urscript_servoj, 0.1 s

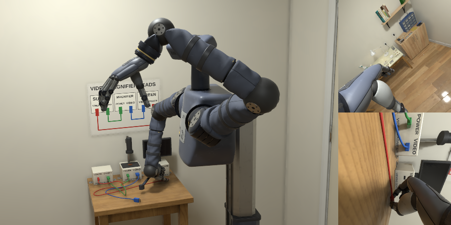R joints 46 69 -124 81 37 -78 114, 131 -666 12, -70 -36 -61, 37 -92 12, 0, tips 12 36 124, 16 57 125, 7 43 71, -10 40 63, -21 39 56. L joints 35 120 9 108 121 -86 20, 337 402 658, 0 0 -100, -100 0 0, 96, tips 15 12 123, 21 -106 124, 4 -106 125, -13 -107 122, -28 -104 102. Torso joints 833. Base. Camera 348 1544 880, -11 -97 -21, -99 12 -3
servoj([0.7950, 1.2087, -2.1700, 1.4188, 0.6428, -1.3576, 1.9819]) # right
rq_move(255) # right
set_thumb([0.012, 0.036, 0.124]) # right
set_index([0.016, 0.057, 0.125]) # right
set_middle([0.007, 0.043, 0.071]) # right
set_ring([-0.010, 0.040, 0.063]) # right
set_little([-0.021, 0.039, 0.056]) # right
servoj([0.6096, 2.1016, 0.1537, 1.8925, 2.1066, -1.5016, 0.3549]) # left
rq_move(0) # left
set_thumb([0.015, 0.012, 0.123]) # left
set_index([0.021, -0.106, 0.124]) # left
set_middle([0.004, -0.106, 0.125]) # left
set_ring([-0.013, -0.107, 0.122]) # left
set_little([-0.028, -0.104, 0.102]) # left
set_torso([0.833])
set_base([0.000, 0.000, 0.0000])

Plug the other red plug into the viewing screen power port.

servoj([0.7701, 1.2651, -2.1299, 1.5020, 0.5322, -1.3896, 1.9779]) # right
set_thumb([0.015, 0.045, 0.122]) # right
set_index([0.017, 0.048, 0.122]) # right
set_middle([0.007, 0.043, 0.068]) # right
set_ring([-0.010, 0.040, 0.060]) # right
set_little([-0.020, 0.040, 0.055]) # right
servoj([0.6151, 2.0996, 0.1510, 1.8930, 2.1060, -1.5043, 0.3541]) # left
set_base([0.000, 0.000, 0.0001])
